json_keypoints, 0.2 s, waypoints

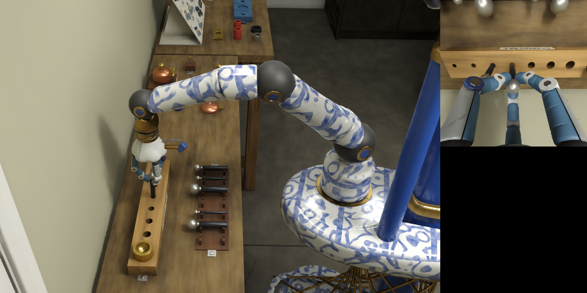R 585 163 117, -1 0 -100, 28 96 -1, 8, tips 0 -13 145, 9 5 146, -11 5 145. Base. Camera 149 1090 1060, 19 -75 -63, -97 -26 1
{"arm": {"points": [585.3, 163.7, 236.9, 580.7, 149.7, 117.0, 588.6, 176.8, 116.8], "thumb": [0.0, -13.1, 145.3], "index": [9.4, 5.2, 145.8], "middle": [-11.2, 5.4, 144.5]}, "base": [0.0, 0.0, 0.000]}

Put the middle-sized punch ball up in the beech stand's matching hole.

{"arm": {"points": [586.9, 162.3, 235.6, 582.6, 153.0, 115.6, 588.2, 172.2, 115.6], "thumb": [0.0, -9.3, 142.7], "index": [4.4, 3.1, 143.6], "middle": [-4.4, 0.6, 140.6]}, "base": [-0.1, 0.1, 0.000]}
